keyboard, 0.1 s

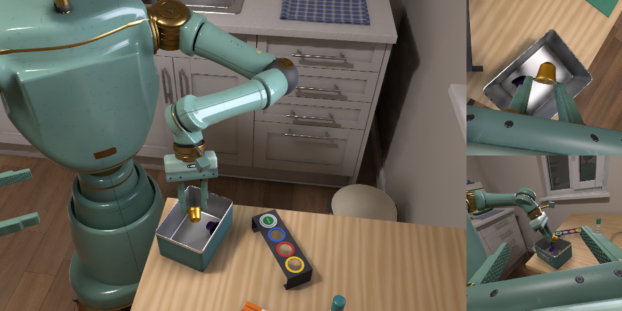R -370 609 536, 91 7 42, 42 -4 -91, 110. L -93 787 663, 3 93 -38, -98 -4 -18, 36. Camera 913, 0 69 72, 100 1 0

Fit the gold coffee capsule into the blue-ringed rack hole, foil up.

L> x5
